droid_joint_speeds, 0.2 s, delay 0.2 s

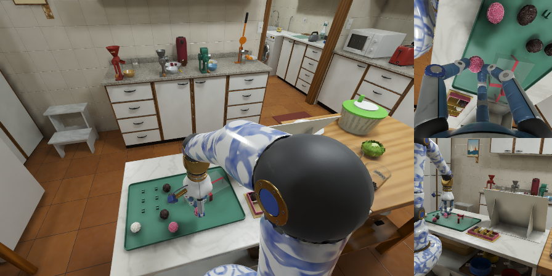R joints -12 3 1 124 1 52 14, 387 73 88, 0 1 -100, 100 -3 0, 14, tips 0 -34 146, 5 1 148, -6 1 147. Torso joints 493. Base. Camera 24 131 651, 77 -19 -61, -24 -97 0

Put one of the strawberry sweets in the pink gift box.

[0.39, 0.09, -0.31, -0.11, 0.03, 0.02, -0.72, 0.84, 0.000, 0.000, 0.000, 0.000, 0.000, 0.000, 0.000, 0.000, 0.000, 0.000, 0.000, 0.000, 0.00]
